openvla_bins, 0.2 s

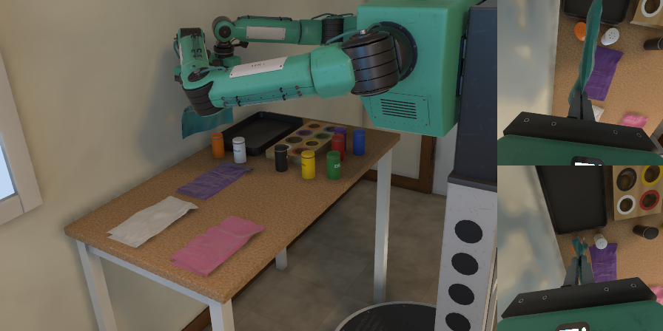R -81 -260 1798, 1 88 47, 81 27 -52, 7. L -175 -196 1679, 0 88 47, 81 28 -51, 2. Base. Camera 779, -8 -90 -43

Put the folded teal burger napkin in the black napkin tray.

128 128 127 128 128 128 10 128 128 128 128 128 128 0 132 83 128
